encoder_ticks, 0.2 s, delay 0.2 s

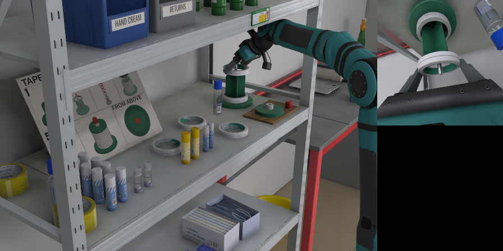R joints 46 8 86 25 49 -38, 673 -542 138, 65 -22 -73, 32 95 0, 90. Base. Camera 70 1198 715, 38 -83 -40, -91 -41 0
2577,2137,3030,2332,2603,1613,90,0,0,2048

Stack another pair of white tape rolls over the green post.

2577,2137,3040,2335,2596,1609,84,0,0,2048
